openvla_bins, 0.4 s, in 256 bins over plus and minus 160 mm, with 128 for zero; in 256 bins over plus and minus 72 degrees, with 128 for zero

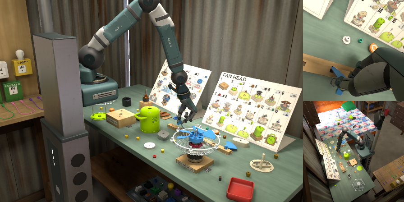R 156 109 1333, -34 92 18, 91 27 32, 0, tips 43 33 123, 20 42 116, 5 40 64. Base. Camera 615, 0 -94 -33

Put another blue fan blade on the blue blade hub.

122 137 122 128 125 141 0 128 128 128 128 128 128 128 128 128 128 128 128
